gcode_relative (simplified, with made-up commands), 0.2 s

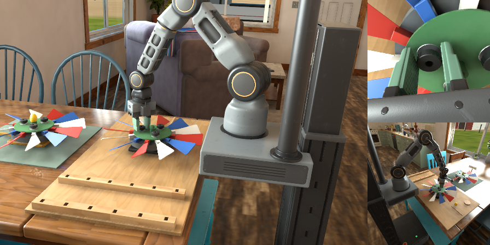R 449 -124 853, 1 0 -100, -76 -64 -1, 31. Base. Camera 78 1111 1353, 15 -92 -35, -98 -18 4

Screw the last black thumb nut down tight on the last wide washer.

G91 G1 X0.0 Y0.4 Z0.0 A0.0 B0.0 C1.4 S0.5
